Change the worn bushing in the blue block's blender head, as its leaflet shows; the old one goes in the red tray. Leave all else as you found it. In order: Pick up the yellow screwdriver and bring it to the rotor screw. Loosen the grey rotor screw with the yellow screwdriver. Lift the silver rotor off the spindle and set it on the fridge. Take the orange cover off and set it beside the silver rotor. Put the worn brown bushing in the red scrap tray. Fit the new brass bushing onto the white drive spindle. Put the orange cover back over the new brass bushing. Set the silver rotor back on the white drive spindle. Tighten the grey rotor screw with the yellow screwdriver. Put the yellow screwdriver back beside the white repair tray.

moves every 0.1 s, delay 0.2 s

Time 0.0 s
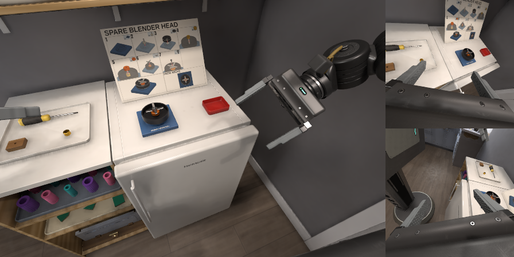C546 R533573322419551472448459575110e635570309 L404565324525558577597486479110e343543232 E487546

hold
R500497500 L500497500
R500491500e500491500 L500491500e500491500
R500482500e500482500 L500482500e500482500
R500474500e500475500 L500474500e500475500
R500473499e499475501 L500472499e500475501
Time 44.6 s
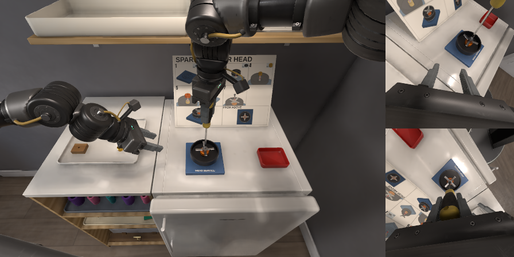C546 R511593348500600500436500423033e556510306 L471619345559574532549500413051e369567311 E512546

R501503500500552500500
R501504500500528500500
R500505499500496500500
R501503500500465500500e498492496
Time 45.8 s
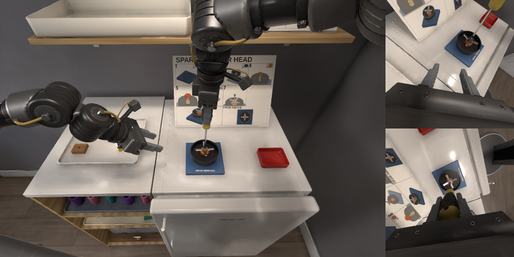C546 R511594348499600500507500400033e553505302 L471619345559574532549500413051e369567311 E512546

R500502499500437500500e500501500
R500502500500437500500e500501500
R500502500500437500500e499500500
R500502499500436500500e499500500
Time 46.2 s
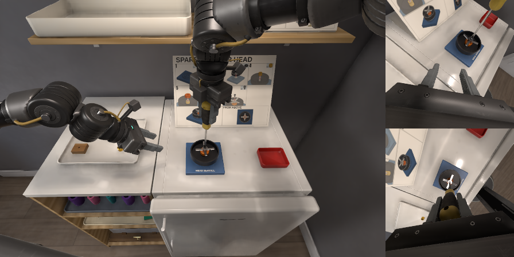C546 R511594348500600500579500439033e553503301 L471619345559574532549500413051e369567311 E512546

R500502499500437500500e500501501
R500502499500436500500e500502501
R500502500500437500500e500501501
R500502500500437500500e499501500
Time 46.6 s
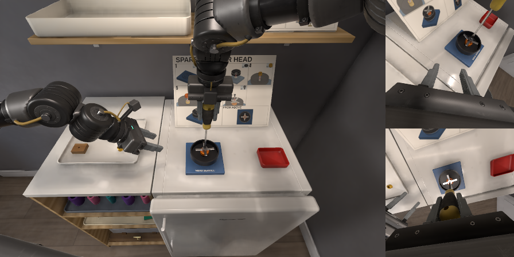C546 R511594348500600500598500520033e553503301 L471619345559574532549500413051e369567311 E512546

R500502500500437500500e500500500
R500502499500436500500e500500500
R501502499500436500500e500500500
R501502500500436500500e500500500
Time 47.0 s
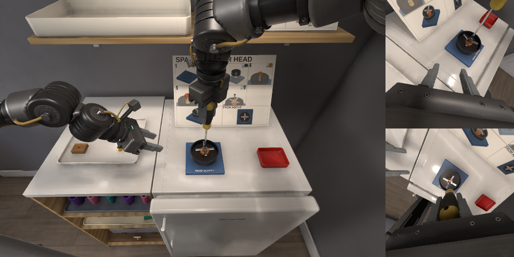C546 R511594348500600500550500586033e552503301 L471619345559574532549500413051e369567311 E512546

R501502500500449500500e500501501
R500502500500473500500
R500502500500491500500
hold
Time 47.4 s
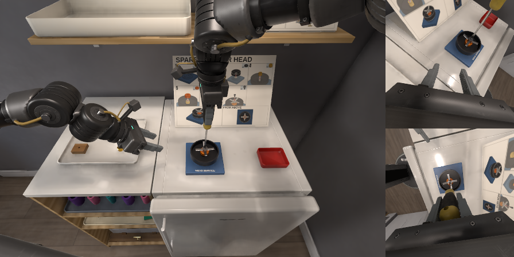C546 R511594348500600500487500599033e552503301 L471619345559574532549500413051e369567311 E512546

hold
R500496500500502500500 L500500500500500500494
R501488499500504500500
R502475499500507500500
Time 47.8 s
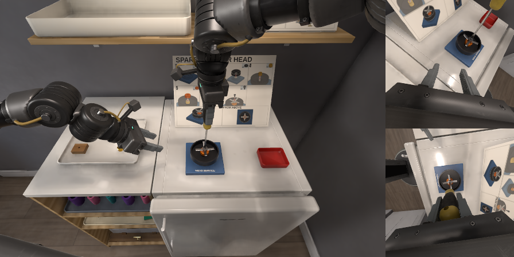C546 R511594348500600500486500599033e552503301 L471619345559574532549500413051e369567311 E512546

R506467498501509499500
R522470495503510499500
R540479493506511499500 L502500500
R555488491508511499500 L511500501499498502500
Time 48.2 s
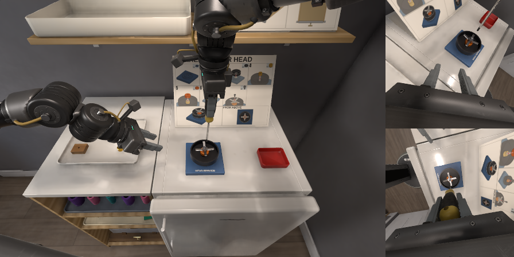C546 R514583347501600502497498600033e555497297 L471619345559574532549499413045e370567311 E512546

R560492490508511499500 L524501502498495504500
R562494489508510499500 L537501503497491506500
R560494489508510499500 L545502504495488507500
R559493489509511499500 L549501505495487507500e581480551
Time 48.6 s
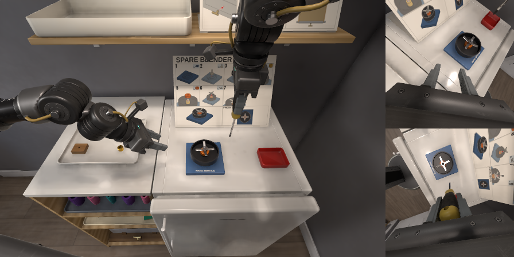C546 R536579344503599513512487598033e577490291 L478619345553577534554499416045e380566321 E512546

R559493488509511499500 L551501505495487507500e585466544
R560493488509511500500 L550501504496486507500e589452534
R560493488509510500500 L549502504497486507500e590449523
R560493488509510500500e550504470 L541504504497487506500e577459511
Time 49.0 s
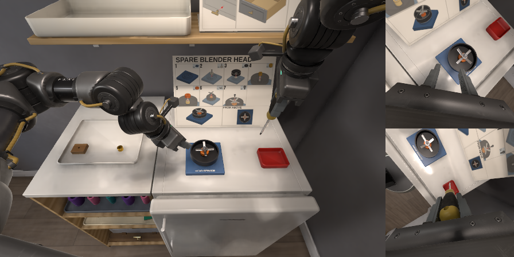C546 R559577340506597524526475593033e597487281 L498620348540584536568499427045e412555338 E512546

R558493489509510500500e552511471 L532506503497488504500e561472503
R554494490509510501500e550516470 L519511502497490501500e538488501
R547493491508510501500e545518473 L509511501498494500500e518501500
R537495492506508501500e535517478 L501509500499497499500e505506501
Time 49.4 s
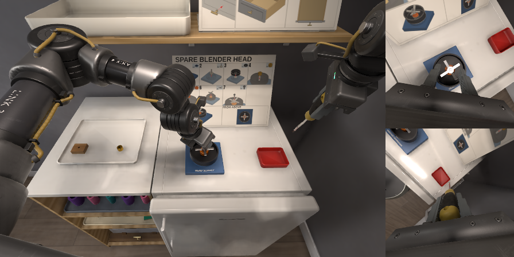C546 R582574336509593535539464585033e617490270 L511622349529588539579501439045e436542341 E512546

R526496495504506501500e524512484
R514498498e511504491
R505499499501502500500 L499500500500500500500
hold
